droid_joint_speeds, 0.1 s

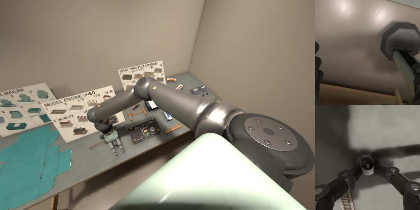R joints 81 -1 -116 68 -63 0 -13, 525 29 24, 1 -1 -100, -100 10 -1, 15, tips 0 -16 144, 23 89 139, 0 16 146, -23 90 139. L joints 12 146 -25 128 -48 37 -146, 318 484 383, 0 0 -100, 0 -100 0, 126, tips 0 76 145, 23 -74 147, 0 -74 147, -23 -74 147. Torso joints 867. Base. Head -34 49. Camera 119 -42 741, 54 -37 -75, -57 -82 0

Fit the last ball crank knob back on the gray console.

[0.20, 0.11, 0.15, 0.29, -0.18, 0.02, 0.13, 1.00, 0.000, 0.000, 0.000, 0.000, -0.049, 0.021, 0.000, 0.000, 0.000, 0.000, -0.030, 0.026, 0.01, 0.00, 0.00, 0.01, 0.00, 0.00, 0.00, 0.00, 0.000, 0.000, 0.000, 0.000, 0.000, 0.000, 0.000, 0.000, 0.000, 0.000, 0.000, 0.000, 0.001, 0.000, 0.000, 0.00, 0.00, 0.00]
